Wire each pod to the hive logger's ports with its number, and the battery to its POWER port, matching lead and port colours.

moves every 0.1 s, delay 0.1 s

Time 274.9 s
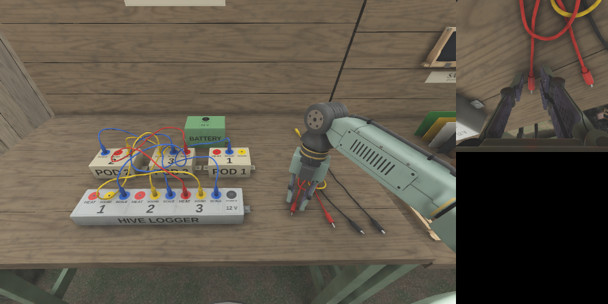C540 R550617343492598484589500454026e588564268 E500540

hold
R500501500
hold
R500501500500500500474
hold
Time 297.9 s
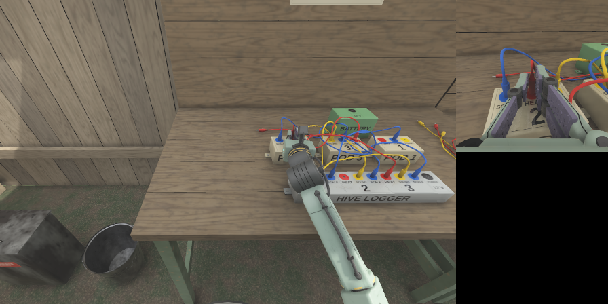C540 R557600399516518597599498484011e573631263 E500540

R500511501
R500505501499500500500
R500500500501500500500
R500498500501500500500
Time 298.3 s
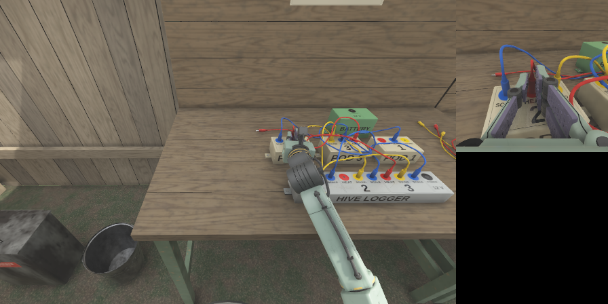C540 R558601399516518597599498484011e573631263 E500540

hold
hold
R500498500501500500515
hold
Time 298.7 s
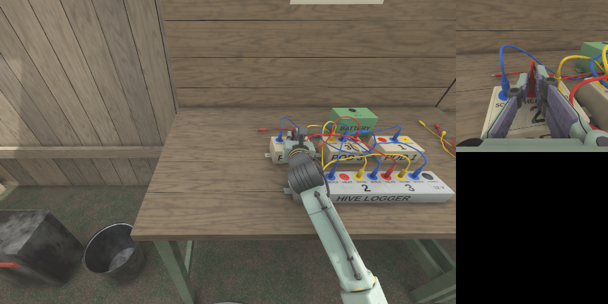C540 R557601399516518597599499484011e573631263 E500540

hold
hold
hold
hold
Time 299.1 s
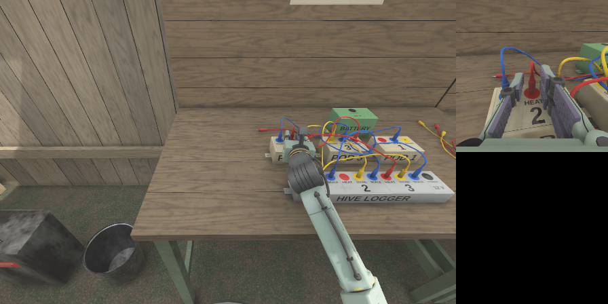C540 R557600399516517597599499484026e573631263 E500540

hold
hold
R498495489
R495488478499500500500
R491478471495499501500
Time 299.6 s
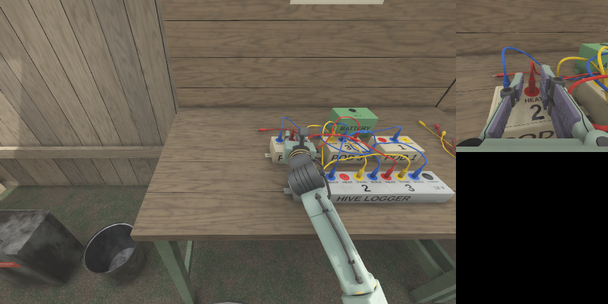C540 R557599395516517597599499484026e573631261 E500540

R486471469490498502500
R483471477484497503500
R481473487480496504500e524440525
R476473495477496504500e519434537
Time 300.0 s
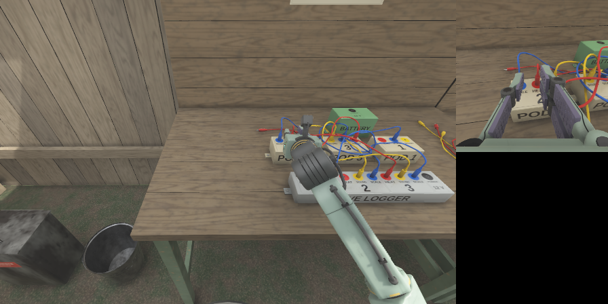C540 R551587385512534593599499487026e581618260 E500540

R473475500477496505500e510434542
R471478504477499509500
R470482507478502512500
R469486509479505514500
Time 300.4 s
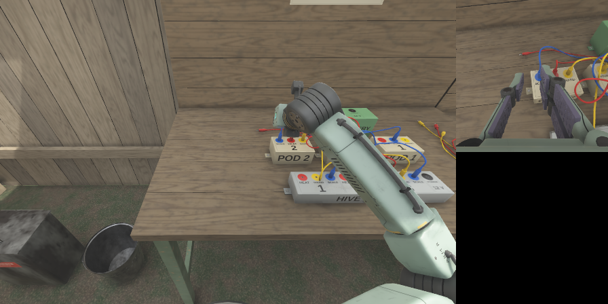C540 R539578385504564577599507489026e586591277 E500540

R469490509479508515500
R468493509480510515500
R467495510480512514500e475470539
R468499510480513512500e476465530
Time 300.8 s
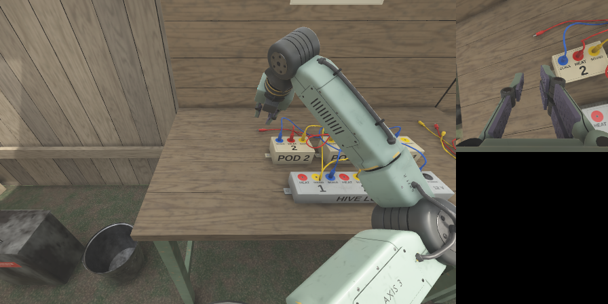C540 R526573389495584554594522473026e578575297 E500540

R467501510480514512500e474460526
R468503509480515511500e472466525
R469504509481516509500e470470524
R471506508483515507500e472477520
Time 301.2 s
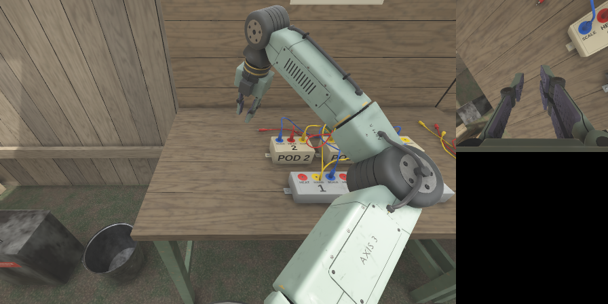C540 R512574393489596527581525446026e566560310 E500540

R473507507484514506500e471486522
R478508506486513505500e475496520
R482508505489511504500
R490505503494506502500
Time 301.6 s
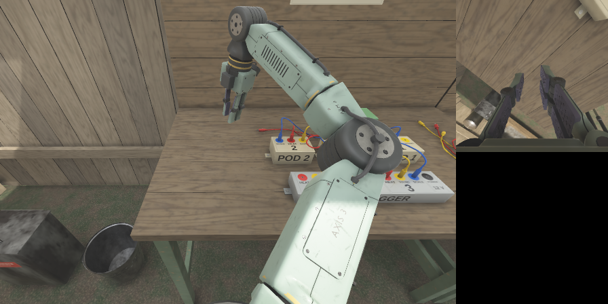C540 R501577396484598508565516426026e554553319 E500540

hold
R500500500
hold
hold
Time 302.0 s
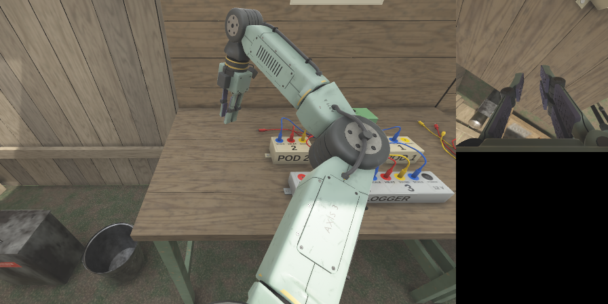C540 R499578396484599505563514424026e551554321 E500540

B502497500
B506491500
B511485500
B515479500
B518474500
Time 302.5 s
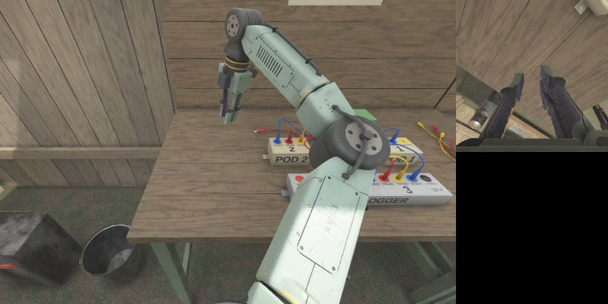C540 R499578396484599505563514424026e551554321 E500540

B521470500
B524466500
B526462501
B528460501
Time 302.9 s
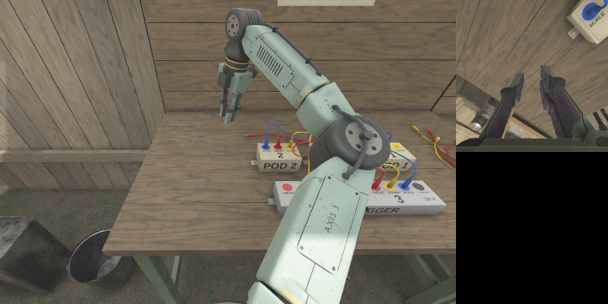C540 R499578396484599505563514424026e551554321 E500540

B529459500
B529458500
B528459500
B528460500
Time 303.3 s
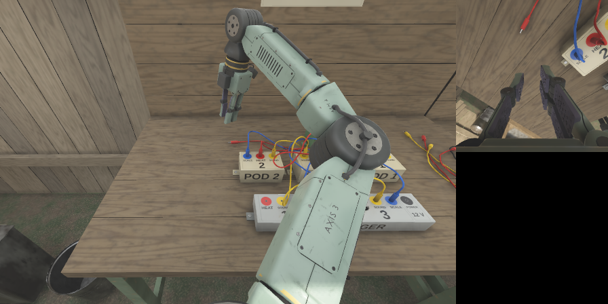C540 R499578396484599505563514424026e551554321 E500540

B527462500
B525465501
B521469501
B518474500
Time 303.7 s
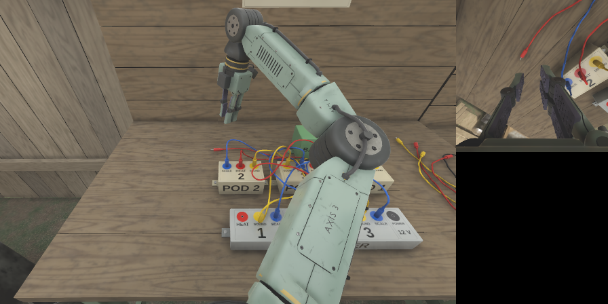C540 R499578396483598505563514424026e551554321 E500540

B515479500
B512484500
B507490500
hold
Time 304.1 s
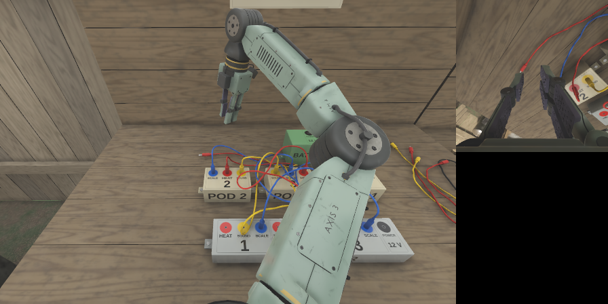C540 R499578396483598505563514424026e551554321 E500540

hold
hold
hold
hold
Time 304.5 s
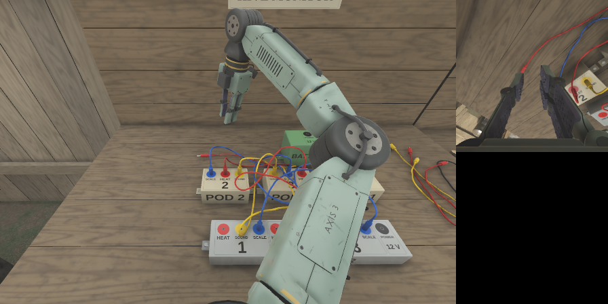C540 R499578396484599505563514424026e551554321 E500540

hold
hold
R492505502496506501500
R483510503492512501500
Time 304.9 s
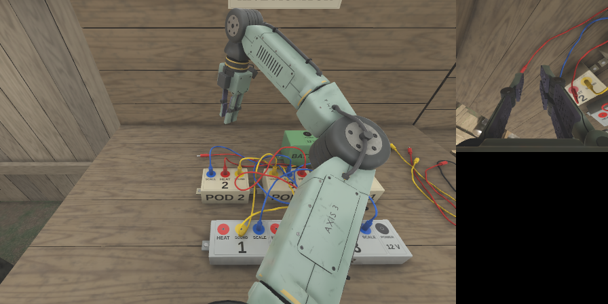C540 R499578396483599505562514423026e551554321 E500540

R476516503492518501500
R474520503494522500500
R475524502495524500500e493507506
R478528501496524500500e497507504
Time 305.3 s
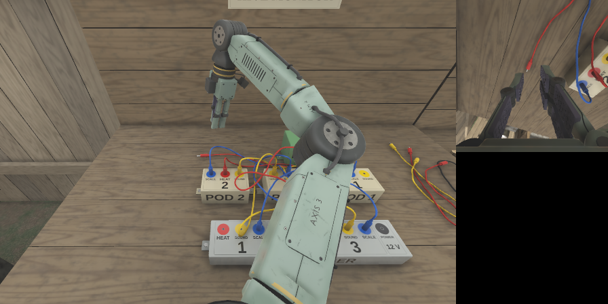C540 R489585397483598499538505408026e545556326 E500540

R484528500496522500500
R490526500497518500500
R495525500498511500500
R497522500
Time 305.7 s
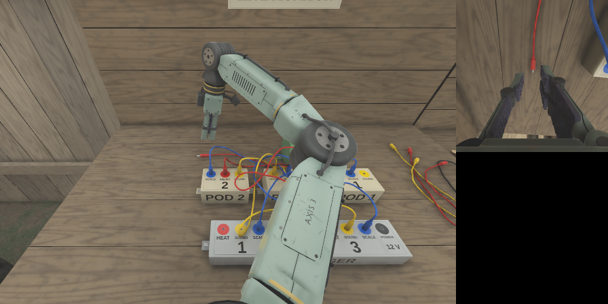C540 R483597397483598499509500400026e544560328 E500540

R499514500
hold
R500500500
hold
R500503500
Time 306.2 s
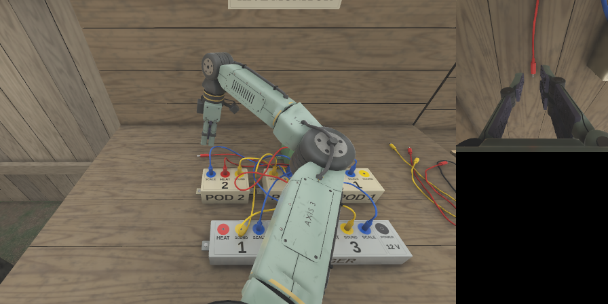C540 R482602397482598499508500400026e545564328 E500540

R499516499e504504498
R499530498
R499533498
R499528499500499500500
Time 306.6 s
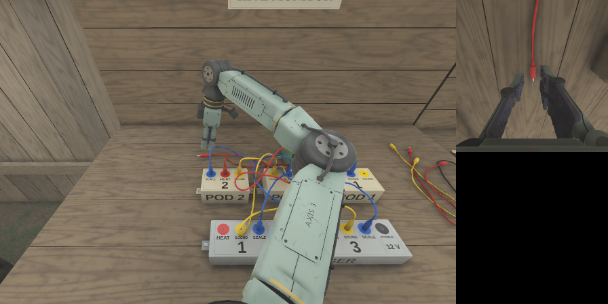C540 R482609397483598499508500400026e546566328 E500540

R500520499
R501514500
R501507500
hold
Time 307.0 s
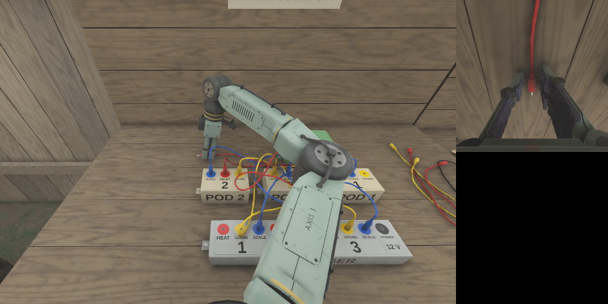C540 R482618397483598498509500400026e548572327 E500540

hold
R500501500500500500474
hold
hold
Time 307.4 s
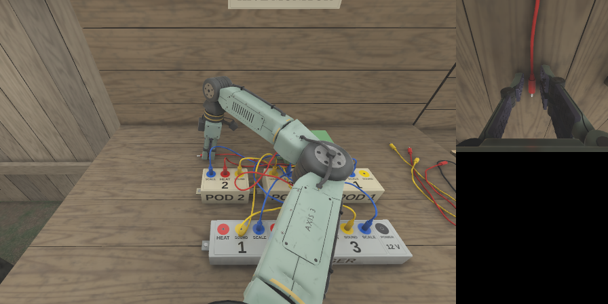C540 R482618397483598498509500400025e548572328 E500540

hold
hold
hold
hold
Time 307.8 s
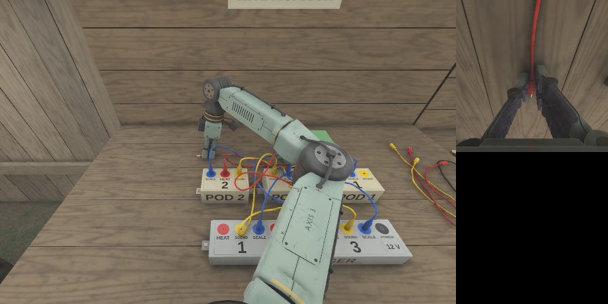C540 R482618397483598498509500400011e548572327 E500540

hold
hold
hold
R500488501
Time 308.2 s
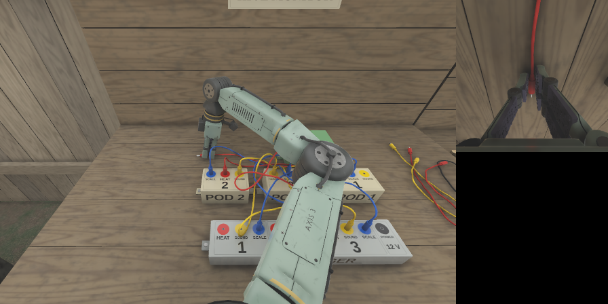C540 R482618397483598499509500400011e548572327 E500540

R499474502e496483500
R499457504501500500500
R499446507503498499500
R499442511508494498500e489469500
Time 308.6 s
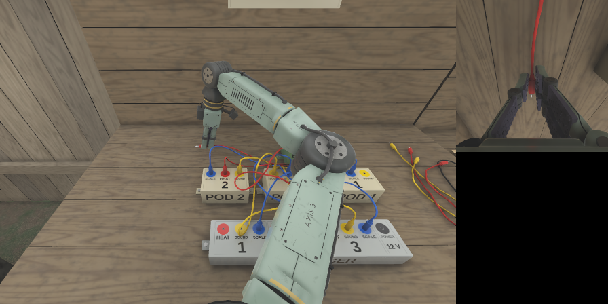C540 R482605398483598500509501400011e546566328 E500540

R498442515514489496500e492466495
R498444518519486495500e493469495
R497448520520485493500e493474495
R498452522521485491500e494476494
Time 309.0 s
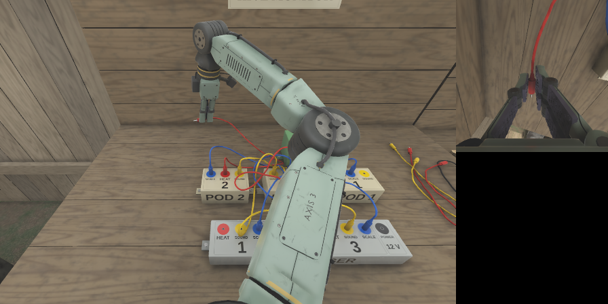C540 R481580405487597519526521406011e542553327 E500540

R497459521521485491500e497480493
R498467517520485490500e501488494
R498472515520486488500e503497497
R498479510520487487500e508500496
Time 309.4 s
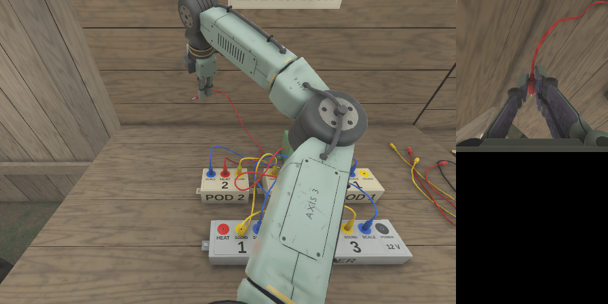C540 R480564413494589545551541424011e540544324 E500540

R498486506519487486500e511504496
R499491502518489486500e513509496
R499496499515491487500e513507495
R499500497513492488500
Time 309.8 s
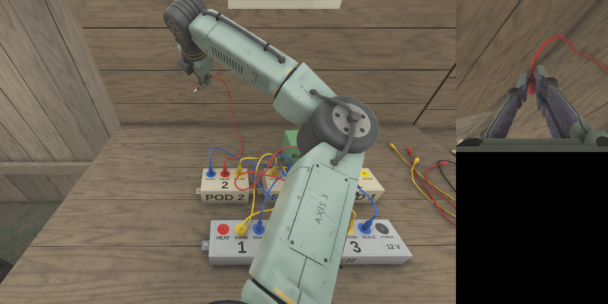C540 R479558415501574567571547447011e544546323 E500540

R500502495510494490500
R500502497506496494500
hold
hold
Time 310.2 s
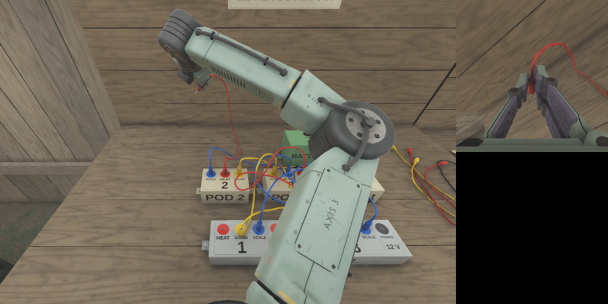C540 R479558414504565576580543459011e548547320 E500540

R500500500
hold
B498500500
B493497500
B485493500
